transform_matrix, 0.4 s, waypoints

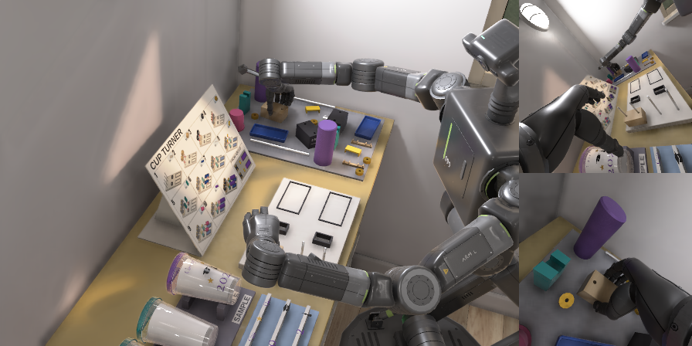R 440 -638 845, -1 0 -100, -50 -87 0, 46, tips 17 18 124, 21 79 125, 4 79 125, -13 78 122, -28 75 109. L 570 178 1025, -3 -45 -89, 11 89 -45, 96, tips 15 12 123, 21 -106 124, 4 -106 125, -13 -107 122, -28 -104 102. Base. Camera 740 1152 2029, -11 -77 -63, -99 10 6
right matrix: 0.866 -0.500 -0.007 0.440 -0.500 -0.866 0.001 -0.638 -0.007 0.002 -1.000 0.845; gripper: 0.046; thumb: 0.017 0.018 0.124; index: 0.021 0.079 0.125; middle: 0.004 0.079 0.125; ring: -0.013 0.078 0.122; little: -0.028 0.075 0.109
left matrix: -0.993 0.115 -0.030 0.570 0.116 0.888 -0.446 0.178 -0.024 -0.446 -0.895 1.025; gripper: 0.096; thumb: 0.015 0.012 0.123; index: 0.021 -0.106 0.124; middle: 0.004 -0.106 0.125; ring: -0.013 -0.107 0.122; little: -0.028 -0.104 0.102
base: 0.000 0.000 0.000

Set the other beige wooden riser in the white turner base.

right matrix: 0.868 -0.497 -0.007 0.441 -0.497 -0.868 0.002 -0.636 -0.007 0.002 -1.000 0.857; gripper: 0.031; thumb: 0.017 0.051 0.114; index: 0.021 0.058 0.121; middle: 0.004 0.066 0.122; ring: -0.013 0.071 0.121; little: -0.027 0.073 0.109
left matrix: -0.993 0.115 -0.030 0.570 0.116 0.887 -0.446 0.178 -0.025 -0.447 -0.894 1.025
